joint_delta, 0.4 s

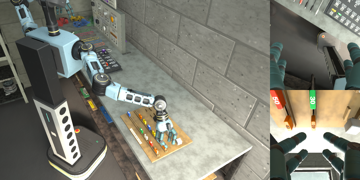R joints 98 133 -106 65 66 -64 -30, -56 -827 932, -22 -39 -90, 87 -50 0, 29, tips 19 -23 131, 19 23 131, -19 22 131, -19 -22 131. L joints 153 52 -122 98 -52 106 -50, 401 269 1262, 0 0 -100, 0 -100 0, 112, tips 19 66 131, 19 -66 131, -19 -66 131, -19 66 131. Torso joints 732. Base. Camera -733 -1023 1828, 67 39 -63, 51 -86 1

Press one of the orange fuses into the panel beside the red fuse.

R511494482484498516498501t500500500i500500500m500500500r500500500 B500500500
